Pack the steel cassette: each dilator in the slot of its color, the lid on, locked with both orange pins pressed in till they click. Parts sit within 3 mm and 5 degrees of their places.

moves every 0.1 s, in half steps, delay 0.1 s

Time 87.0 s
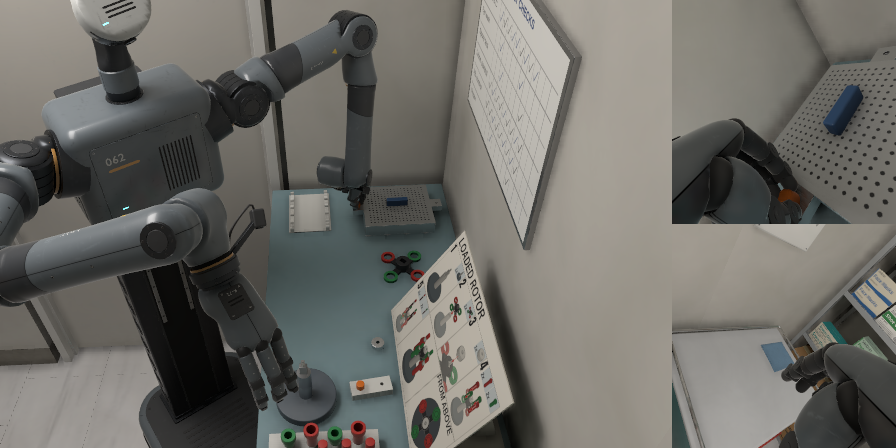C543 R469683375500600501558500419096t517487622i529606624m506607625r482607621e367655389 L507785578503600504460505408007t517464623i525439625m506440624r487458557e504654567

L480498501
L482498501
hold
hold
hold
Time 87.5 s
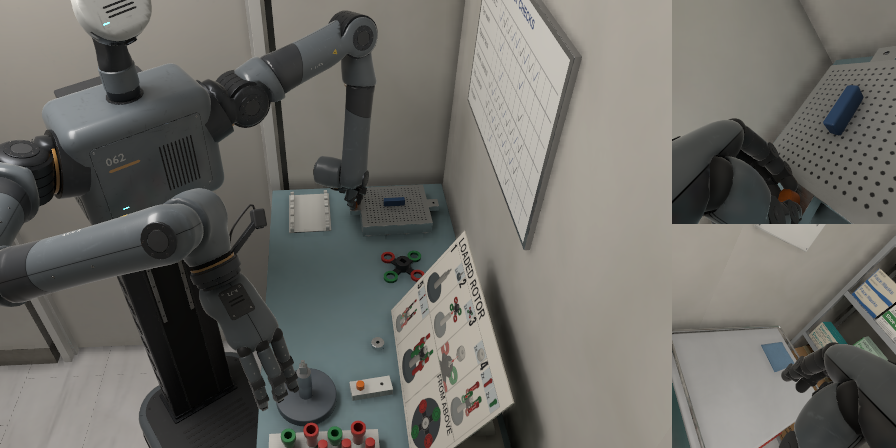C543 R469683375500600501558500419096t517487622i529606624m506607625r482607621e367655389 L505785578503600504460505408007t517464623i525439625m506440624r487458557e504655567

L490498500t501487495i499508497m500507497
L492498501t499500500i500501500m500501500
L496498499t500501500i500499500m500499500
L500496498t500501500i500499500m500499500
L502488498t500502500i500498500m500498500
L504476499t500502500i500498500m500498499
L503460492t500506500i500496500m500495499r500501504
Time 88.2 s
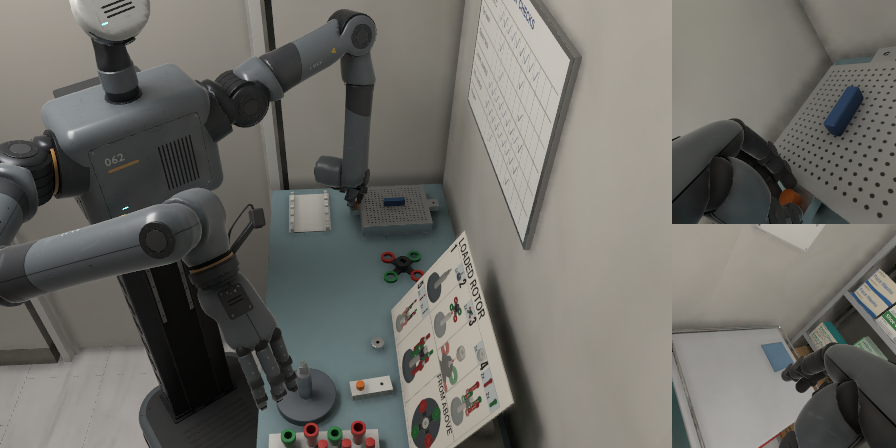C543 R469683375500600501558500419096t517487622i529606624m506607625r482607621e367655389 L506784578502600504461505408013t517466623i525436625m506437625r487458557e503653567

L501448484i500497500m500497500r500501505
L498454461500502502500i500499500r500501505
L499468435500504502500t500502500r500501505
L500486413500504500500r500501505
L501498399500506500500
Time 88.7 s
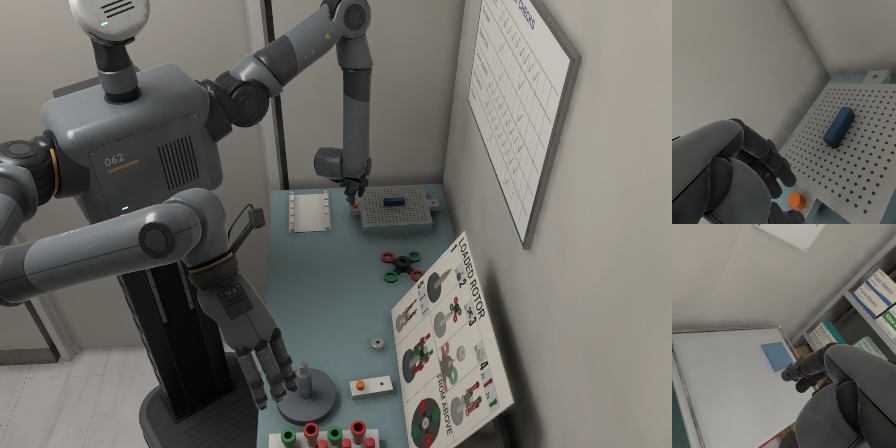C543 R469682375500600501558500419096t517487622i529606624m506607625r482607621e367655389 L506773569502600504459505409022t517472623i525433625m506434625r487459563e501643566

L499504394498506502500
L500504392498506502500
L499504394
L498504392498504500500
L498504392498506500500
